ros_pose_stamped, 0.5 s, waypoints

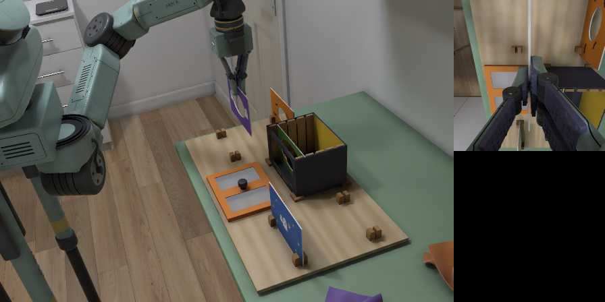R 624 105 205, 0 0 -100, 99 14 0, 1. Camera 479 -908 724, 8 82 -56, 98 -18 -12
pose: {position: {x: 0.6243, y: 0.1047, z: 0.2052}, orientation: {x: -0.657, y: -0.754, z: 0.000, w: 0.001}}
gripper: {position: 0.0010}

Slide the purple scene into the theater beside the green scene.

pose: {position: {x: 0.6992, y: 0.0170, z: 0.2307}, orientation: {x: -0.657, y: -0.754, z: -0.002, w: -0.001}}
gripper: {position: 0.0000}
